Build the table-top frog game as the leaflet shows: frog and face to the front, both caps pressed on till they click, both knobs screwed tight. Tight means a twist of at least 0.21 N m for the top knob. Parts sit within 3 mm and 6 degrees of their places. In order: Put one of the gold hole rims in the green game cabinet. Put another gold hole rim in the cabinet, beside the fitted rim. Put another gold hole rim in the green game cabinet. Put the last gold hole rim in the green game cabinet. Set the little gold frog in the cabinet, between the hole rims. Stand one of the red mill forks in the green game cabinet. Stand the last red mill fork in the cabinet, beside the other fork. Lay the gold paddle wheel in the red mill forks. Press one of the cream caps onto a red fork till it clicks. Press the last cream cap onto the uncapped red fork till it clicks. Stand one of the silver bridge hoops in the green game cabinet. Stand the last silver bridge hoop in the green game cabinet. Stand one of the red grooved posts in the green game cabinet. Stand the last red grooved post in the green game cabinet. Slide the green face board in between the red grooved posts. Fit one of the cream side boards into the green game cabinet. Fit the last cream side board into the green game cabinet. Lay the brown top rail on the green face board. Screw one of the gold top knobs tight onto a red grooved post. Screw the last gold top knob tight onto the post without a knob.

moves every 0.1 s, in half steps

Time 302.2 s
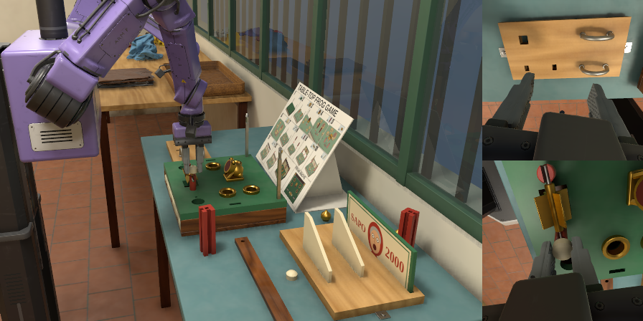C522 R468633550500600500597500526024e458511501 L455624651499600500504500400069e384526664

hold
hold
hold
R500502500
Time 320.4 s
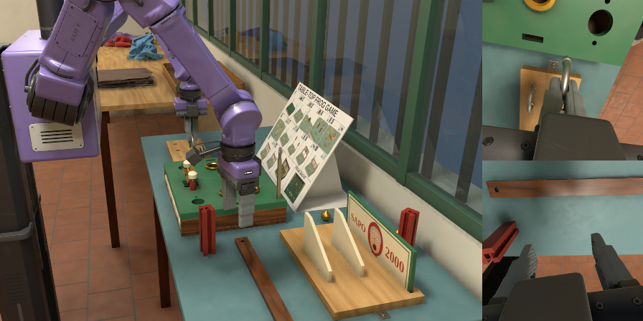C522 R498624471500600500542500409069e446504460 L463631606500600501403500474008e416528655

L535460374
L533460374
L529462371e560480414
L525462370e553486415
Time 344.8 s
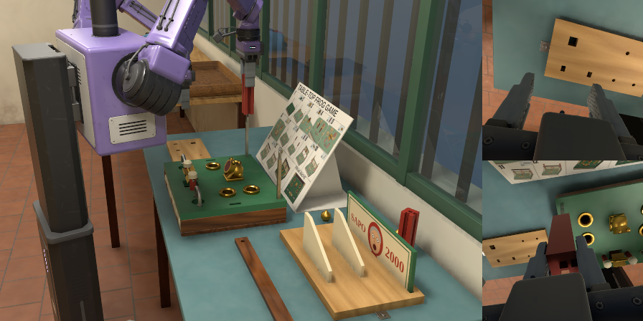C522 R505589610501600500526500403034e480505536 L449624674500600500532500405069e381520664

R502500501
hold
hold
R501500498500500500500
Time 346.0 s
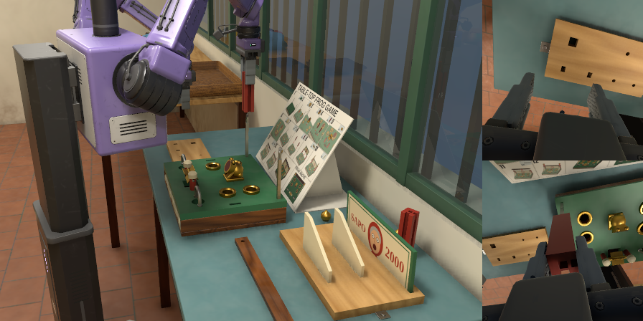C522 R506587610500600500526500404034e480505535 L449624675500600500532500405069e381520664

hold
R500500500
R496504498
R494508499
R494512499
R496512498
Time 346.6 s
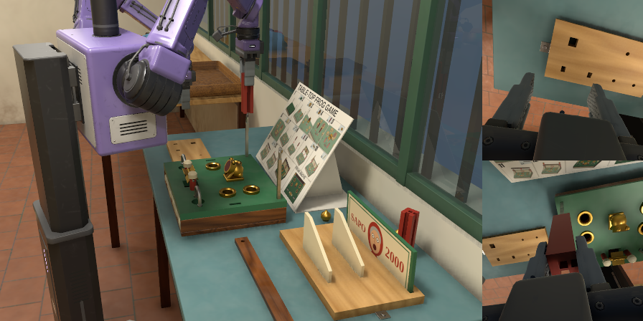C522 R505588610500600500526500404034e480505535 L449624675500600500532500405069e381520664

R498512499
R500512500
R500514500
R500514500501500503500
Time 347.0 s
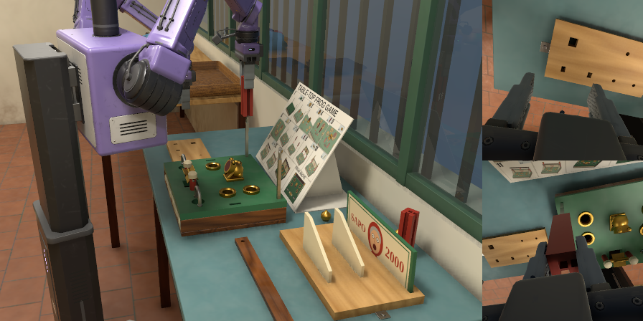C522 R505590610500600500526500404034e480505536 L449624675500600500532500405069e381520664

R501514498
R499512497
R499512497
R498512499
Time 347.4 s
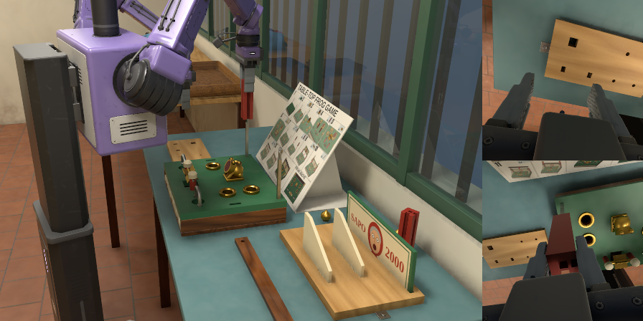C522 R505593610500600500526500404034e480506536 L449624675500600500532500405069e381520664

R498514499
R498514499
R498514499
R498512499
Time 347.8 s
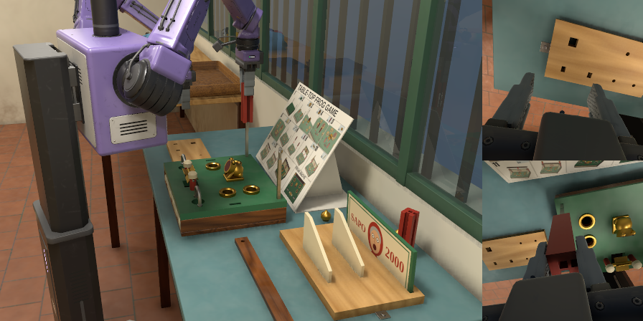C522 R505596610500600500526500404034e481507537 L449624675500600500532500405069e381520664

R498512499
R498512499
R498512499
hold
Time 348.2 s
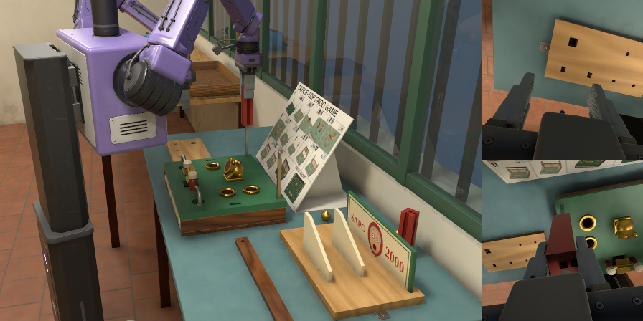C522 R505598610500600500526500404034e481507538 L449624675500600500532500405069e381520664

R498504499
hold
R498500499
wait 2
R498514499
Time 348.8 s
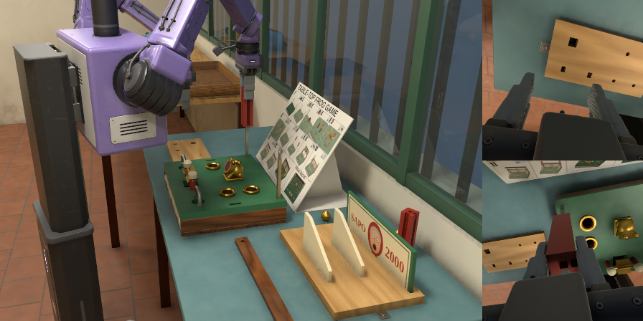C522 R505598610500600500526500404034e481507538 L449624675500600500532500405069e381520664

R498528499
R498544499
R498552499e523520512
R498558499e530524511
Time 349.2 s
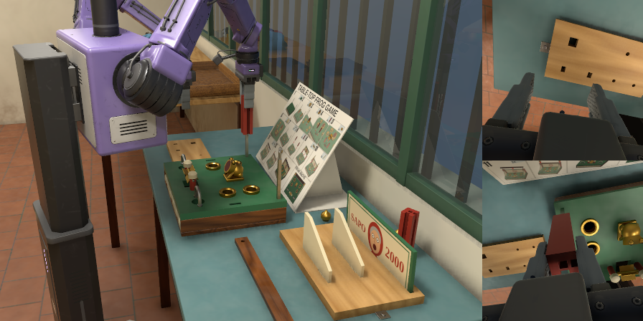C522 R505606610500600500526500404034e482509540 L449624675500600500532500405069e381520664

R498558499e530526511
R498558499e521526515
R498558499e515526519
R498558499e520528517
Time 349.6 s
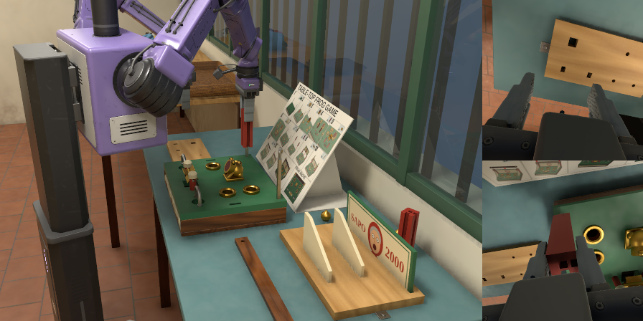C522 R505617610500600500526500404034e486514543 L449624675500600500532500405069e381520664

R498556499e528530512
R498544499e525526508
R498530499e514518507
R498514499e504508505
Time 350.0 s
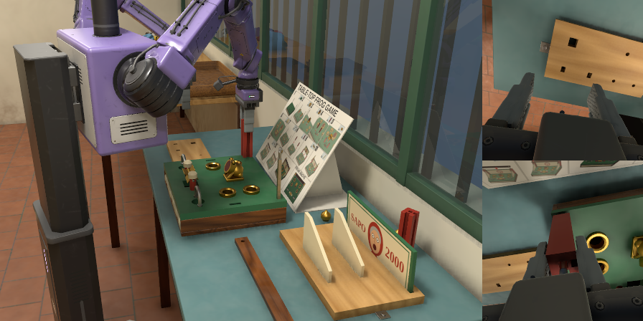C522 R505625610500600500526500404034e490518545 L449624675500600500532500405069e381520664

Re504504502
hold
hold
R498500499500500500515
hold
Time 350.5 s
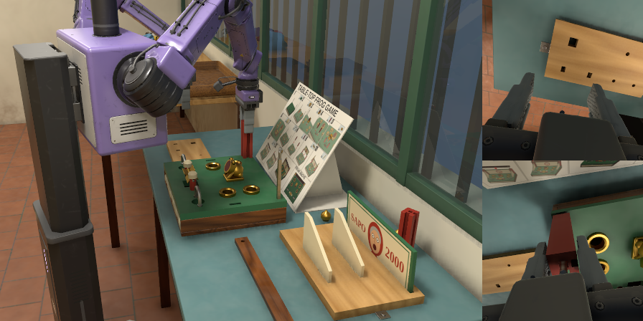C522 R505625610500600500526500404049e490519545 L449624675500600500532500405069e381520664

hold
hold
hold
hold
R500496500
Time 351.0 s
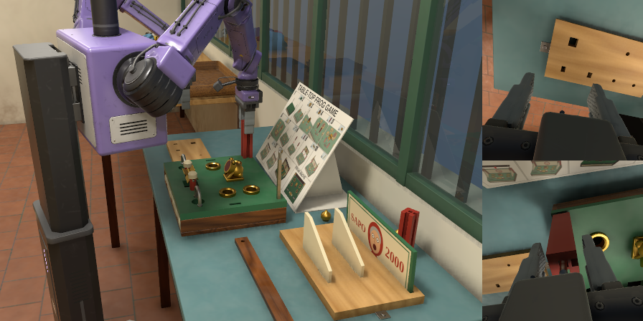C522 R505625610500600500526500404049e490519545 L449624675500600500532500405069e381520664

R500482500
R500462500
R503432495500498500500
R507412486500494500500
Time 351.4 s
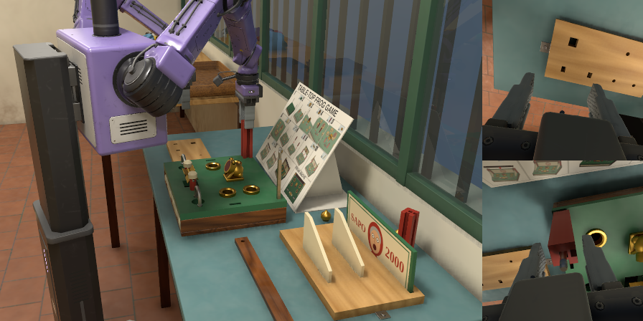C522 R505619610500600500527500404049e489516542 L449624675500600500532500405069e381520664

R522414457500482500500
R537432429500468500500e527462417
R550460407497458501500e540472406
R557482399499456502503e545484404
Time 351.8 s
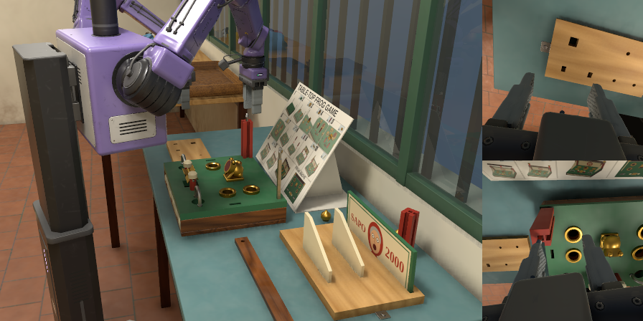C522 R510606600500600501542501409049e492508529 L449624675500600500532500405069e381520664

R559498398497454501500e543494408
R559506400498454499500e542502409
R559512402498454499500
R562516401498454499500
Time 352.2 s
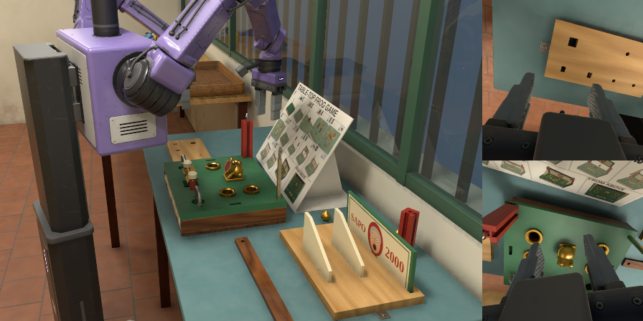C522 R521606582500600501566500425052e500508512 L449624675500600500532500405069e381520664

R564518402500454500500
R564518402500454500503e535528410
R565518405498456499500e532534411
R566518408498456499500
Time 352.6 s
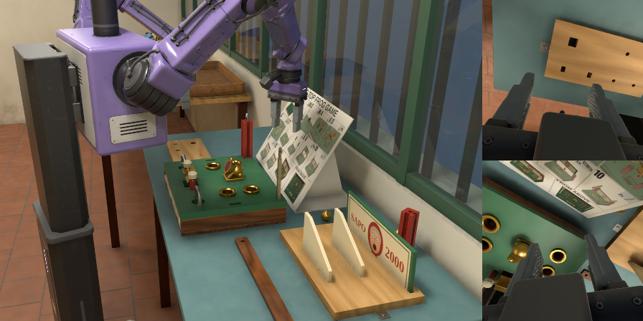C522 R532609564500600501584501446055e506513495 L449624675500600500532500405069e381520664

R567518409498456499500
R569518410498454499500
R569518410498454499500
R571518411498454499503e513550428
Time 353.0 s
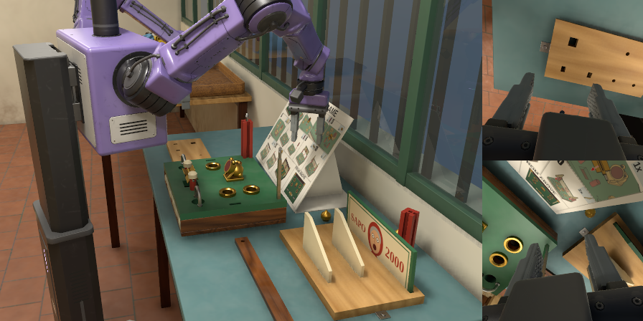C522 R545612548500600501596500473055e509520481 L449624675500600500532500405069e381520664

R573518411498456499500e510554433
R574518412498456499500
R576518413498456499500
R577516416500456500500
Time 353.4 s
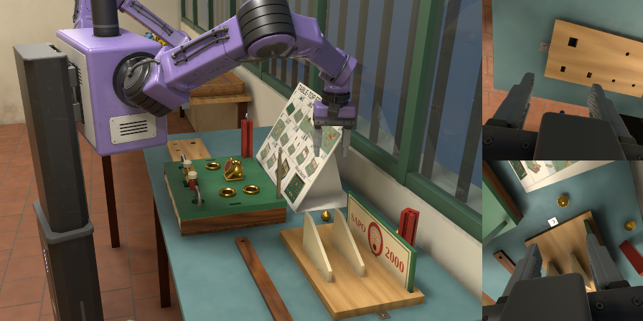C522 R558615532500600500600500501058e511530470 L449624675500600500532500405069e381520664

R579518417500456500500
R581518418500456500500
R581518418499454497500e510544480
R582520421499454497500e512540490
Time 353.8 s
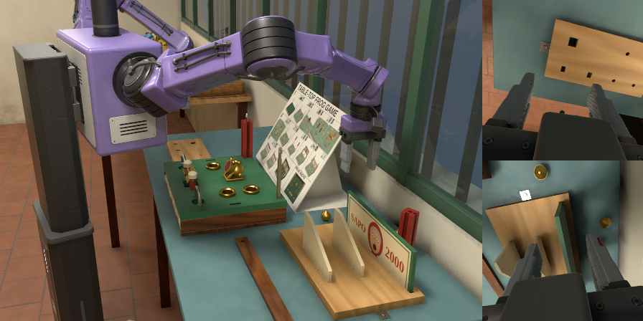C522 R572618517499600500596501529058e512538465 L449624675500600500532500405069e381520664

R583522421499456497500e516540499
R585526422498456499500e520540513
R583530426500456500500e525542522
R580536431501458498500e528538533
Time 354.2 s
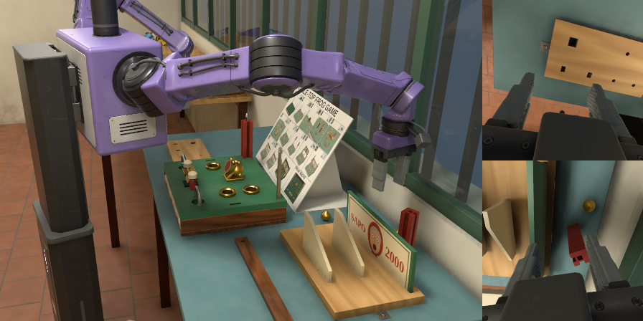C522 R587623503499600500584501554058e516545466 L449624675500600500532500405069e381520664

R562538449501468498500e525536531
R542536467499480497500e518528525
R520524488
R508510497
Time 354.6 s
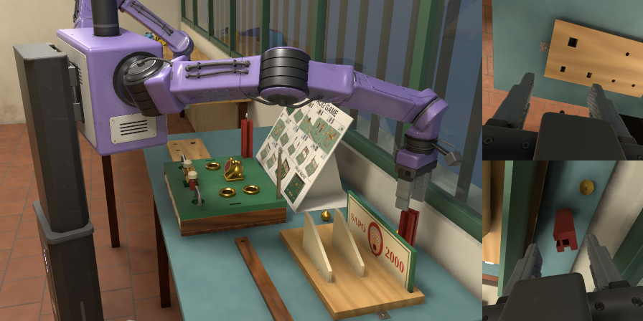C522 R596630495499600500574501567058e520551471 L449624675500600500532500405069e381520664

hold
R500500500501500498500
R500500500
hold
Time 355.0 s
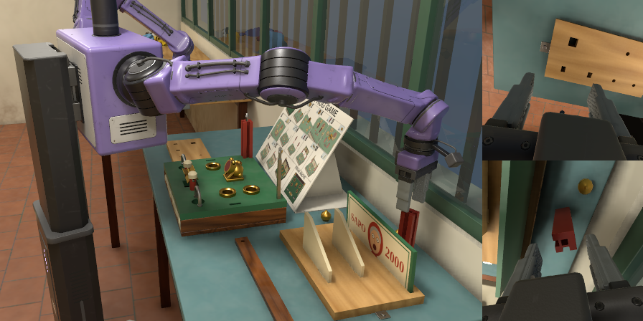C522 R596630495500600500574500567058e520551471 L449624675500600500532500405069e381520664

R500502500
R502512501
R502526501
R504546502
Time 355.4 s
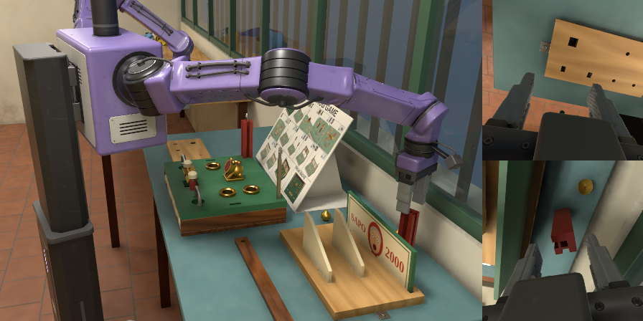C522 R596632495500600500574500567058e520552472 L449624675500600500532500405069e381520664

R506558501
R504558500
R502544501
R500524500
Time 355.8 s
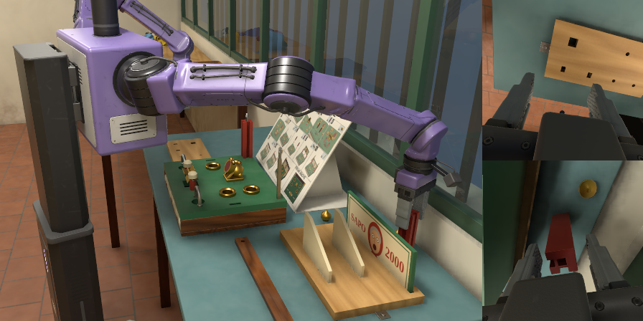C522 R597642495499600500574500567058e522556475 L449624675500600500532500405069e381520664

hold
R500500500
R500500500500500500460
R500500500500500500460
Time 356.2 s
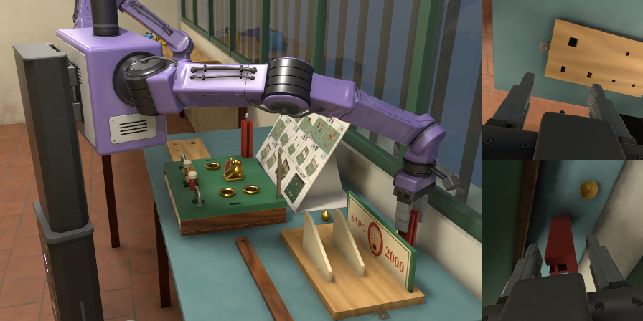C522 R597643495500600500574500567046e522556475 L449624675500600500532500405069e381520664

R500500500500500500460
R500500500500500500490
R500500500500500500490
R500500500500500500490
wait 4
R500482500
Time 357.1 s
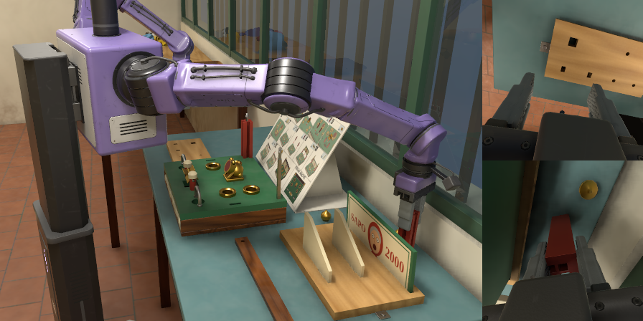C522 R597643495500600500574500567034e522556475 L449624675500600500532500405069e381520664

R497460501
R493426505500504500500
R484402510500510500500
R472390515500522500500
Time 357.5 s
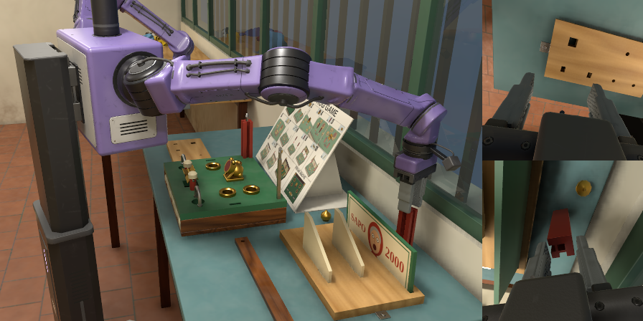C522 R596629496501600501577499564035e520551472 L449624675500600500532500405069e381520664

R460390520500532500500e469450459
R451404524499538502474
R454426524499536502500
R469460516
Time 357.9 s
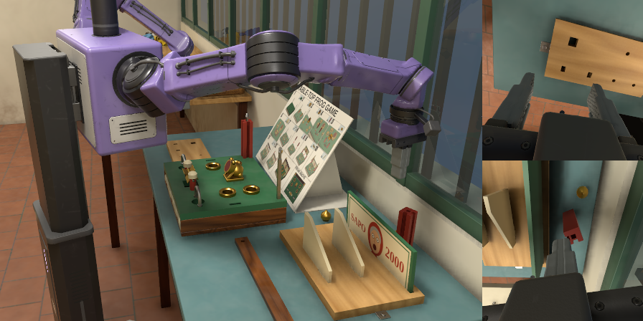C522 R588613501501600500589499546000e514542464 L449624675500600500532500405069e381520664

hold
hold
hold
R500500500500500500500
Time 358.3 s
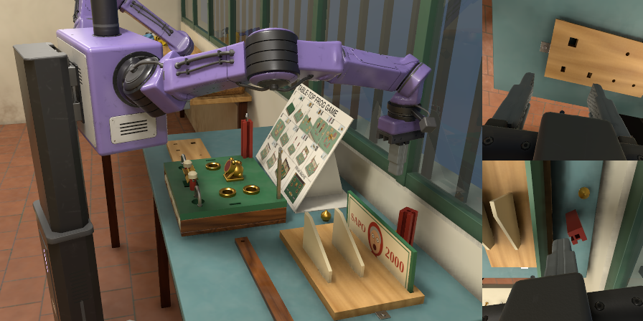C522 R587613501500600500590500544000e513541464 L449624675500600500532500405069e381520664

hold
R500500500500500500514
R506510497500496500510
R513524493500490500537
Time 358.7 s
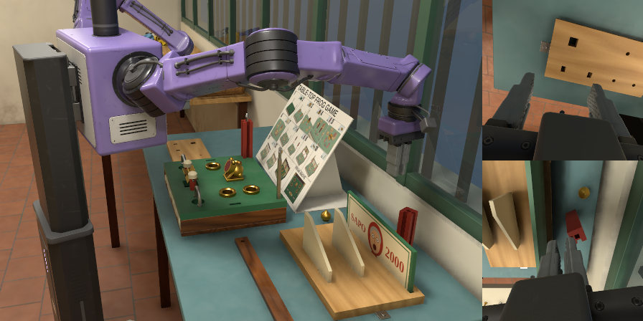C522 R588613501501600500589500546010e513541464 L449624675500600500532500405069e381520664

R522540489500484500500
R528554485499480502540
R532560481499476502500
R534562482500476500500
